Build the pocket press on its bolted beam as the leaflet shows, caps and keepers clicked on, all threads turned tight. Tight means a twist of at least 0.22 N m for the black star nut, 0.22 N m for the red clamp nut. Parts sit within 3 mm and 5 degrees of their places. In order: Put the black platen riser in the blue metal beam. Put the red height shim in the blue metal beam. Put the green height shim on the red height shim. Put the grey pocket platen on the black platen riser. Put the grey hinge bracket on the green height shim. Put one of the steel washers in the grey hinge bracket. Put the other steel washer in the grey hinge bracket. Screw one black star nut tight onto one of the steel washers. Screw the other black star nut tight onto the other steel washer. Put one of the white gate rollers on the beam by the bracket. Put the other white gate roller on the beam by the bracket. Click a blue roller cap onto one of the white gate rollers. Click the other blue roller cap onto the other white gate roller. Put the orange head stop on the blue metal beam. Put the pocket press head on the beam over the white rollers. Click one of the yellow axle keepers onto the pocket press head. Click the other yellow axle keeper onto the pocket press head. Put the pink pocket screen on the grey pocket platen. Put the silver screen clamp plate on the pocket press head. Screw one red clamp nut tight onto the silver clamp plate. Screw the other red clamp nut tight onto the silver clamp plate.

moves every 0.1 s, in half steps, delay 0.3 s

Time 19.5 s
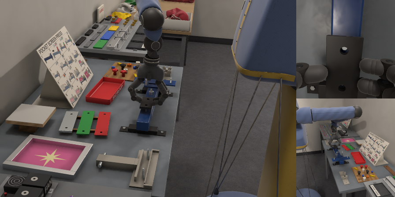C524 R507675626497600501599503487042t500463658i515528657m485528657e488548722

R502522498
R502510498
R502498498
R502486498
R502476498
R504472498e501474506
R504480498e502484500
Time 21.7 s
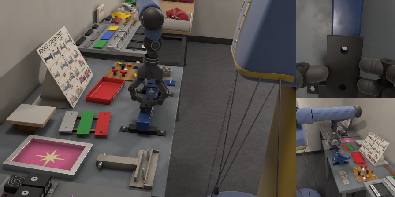C524 R507674626498600501599503487041t500464659i515528659m485528659e488547721

hold
R502522498
R502510498
R502498498
R502486498e502488500
R502476498e502470496
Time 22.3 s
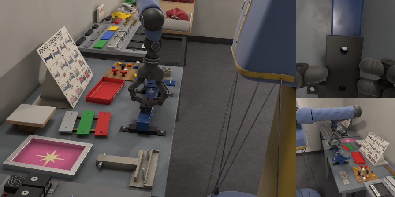C524 R507675626497600501599503487042t500463658i515528658m485528657e488547721

R504470498e502458498
R504478498e502470498
hold
hold
hold
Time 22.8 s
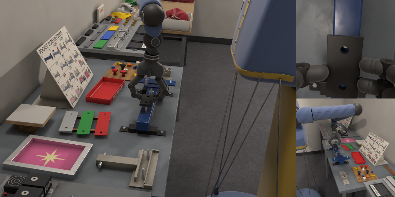C524 R507670626498600502599502487041t500464660i515528659m485528659e488542720

hold
hold
R502504498
R502510498
R502512500
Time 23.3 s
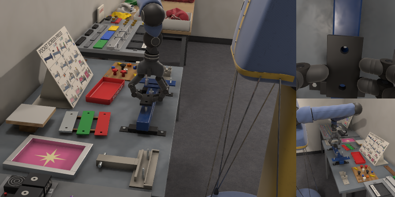C524 R507670626498600502599502487041t500464660i515528659m485528659e488540720

R500512500
hold
R502502498
hold
hold
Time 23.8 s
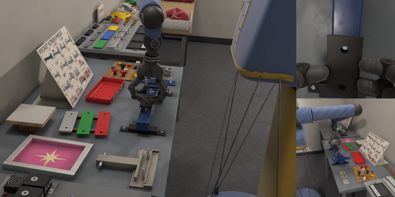C524 R507673626498600501599502487041t500464660i515528659m485528659e488542720

hold
R502502498
R502508500
R502514500
R502516498
R502518496
R502518496
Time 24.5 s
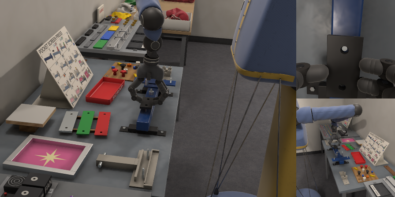C524 R507675627498600502599502487041t500464660i515528659m485528659e488543720

R502510498
R502502498
hold
hold
R502500498t500512495i500491497m500491497
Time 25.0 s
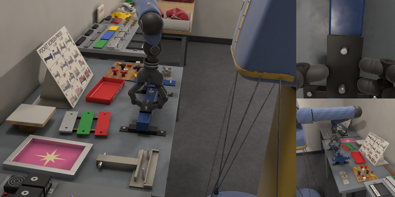C524 R507679627498600502599502487041t500464660i515528659m485528659e488547720

Rt500500499i500499500m500499500
Rt500498503i500501500m500501500
Rt500497505i500503500m500503500
Rt500496508i500505500m500505500
hold
Rt500497504
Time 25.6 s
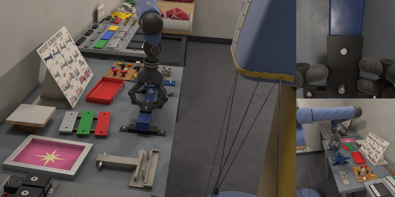C524 R507679627498600502599502487042t500464660i515528660m485528659e488547720

Rt500499501
Rt500500498i500505505m500504505
Rt500503495m500504505
Rm500504504
hold
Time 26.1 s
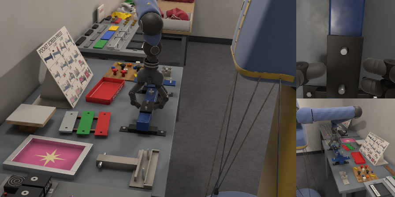C524 R507679627498600501599502487052t500459668i515533660m485533659e488547720

hold
Rt500500499
hold
Rt500501498
Rt500500499
R502490498t500500501
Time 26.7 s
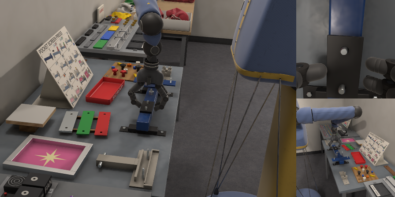C524 R507679627498600501599502487054t500461663i515538665m485537664e488547720

R500478498
R490462495t500502499
R473446487500498500500t500505499i500496499m500496499
R444450478500494500500t500501498i500497496m500498496e503458494
R413470467500492498500t500502500i500497499m500497499
R392488458500490498500t500508497i500494498m500494498
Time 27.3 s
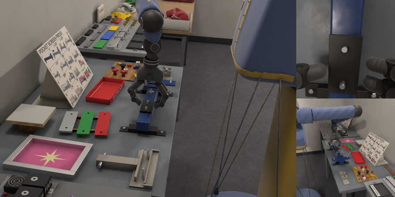C524 R507675626498600501599502487053t500462663i515538665m485537664e488545720

R386498456498490500500t500501500i500500499m500499500
R388500456498490500500t500503500i500496498m500496498
R396508459498490500500t500494500i500503499m500503499e499504458
R413520467498492502500t500496499e499512458
R436536475500494502500
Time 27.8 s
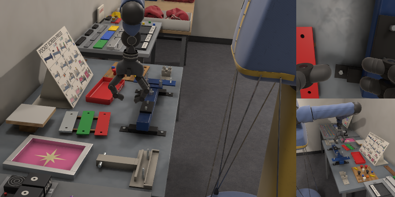C524 R484669618500600501600500494040t500469660i515532662m485532662e488539716

R460548484
R477558487m500501500
R488556495
R496544498
R502528498
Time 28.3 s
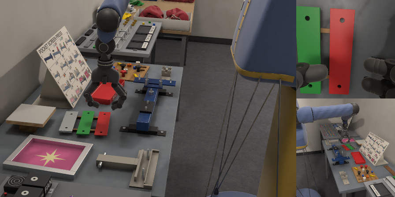C524 R463676611501600501600499500049t500463660i515534661m485534661e487543705

hold
hold
hold
hold
R502512500
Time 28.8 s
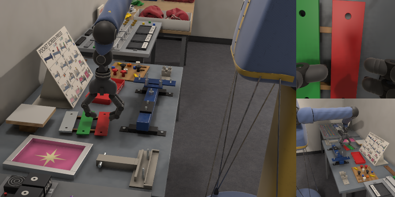C524 R462686610501600500600499500049t500463660i515535661m485535661e487551703

R504526500
R504530500500498500500
R502524498
R504514498
R506506499
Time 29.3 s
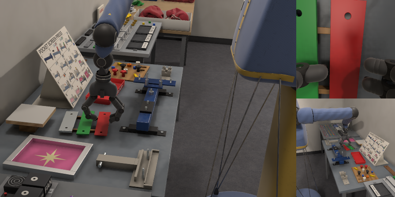C524 R462689610500600500600500500049t500463660i515535661m485535661e487552703

hold
hold
hold
Rt500505499i500495499m500495499
hold
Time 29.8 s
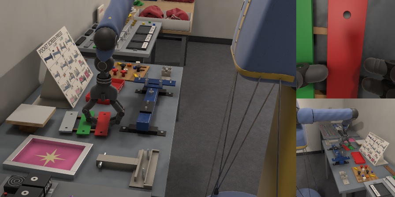C524 R462692610500600500600500501049t500464659i515535661m485535661e487555702

Rt500504500
Ri500499500m500499500
Rt500504499i500497499m500498499
hold
hold
Rt500505498m500497499
hold
Rt500506498i500496499m500496499
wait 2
Rt500507497i500495498m500495498
R502498498
Rt500508497i500494498m500494498
hold
R502496498t500509497i500493498m500493498
hold
R502496498t500510496i500492498
hold
Rt500511495i500491497m500491497
